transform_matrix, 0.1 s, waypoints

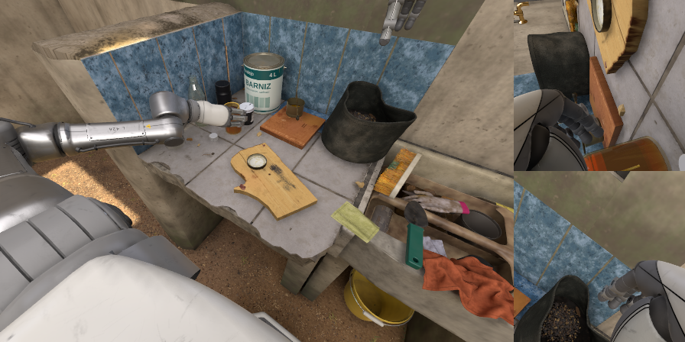R 659 108 384, 0 0 -100, 100 0 0, 104, tips 9 -10 133, 25 112 135, 7 113 135, -11 113 131. L 588 495 73, 81 28 -51, -33 94 0, 81, tips 11 -4 134, 25 -100 136, 6 -103 135, -11 -101 131. Camera 120 49 496, 55 38 -74, 57 -82 0
right matrix: 0.000 1.000 -0.002 0.659 1.000 0.000 -0.003 0.108 -0.003 -0.002 -1.000 0.384; gripper: 0.104; thumb: 0.009 -0.010 0.133; index: 0.025 0.112 0.135; middle: 0.007 0.113 0.135; ring: -0.011 0.113 0.131
left matrix: -0.481 -0.328 0.813 0.588 -0.167 0.945 0.283 0.495 -0.861 0.001 -0.509 0.073; gripper: 0.081; thumb: 0.011 -0.004 0.134; index: 0.025 -0.100 0.136; middle: 0.006 -0.103 0.135; ring: -0.011 -0.101 0.131

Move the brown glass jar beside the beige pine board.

right matrix: 0.000 1.000 -0.002 0.659 1.000 0.000 -0.001 0.108 -0.001 -0.002 -1.000 0.384
left matrix: -0.481 -0.328 0.813 0.596 -0.166 0.945 0.283 0.497 -0.861 0.001 -0.509 0.067; gripper: 0.078; thumb: 0.010 -0.005 0.134; index: 0.025 -0.098 0.136; middle: 0.006 -0.101 0.135; ring: -0.011 -0.100 0.131
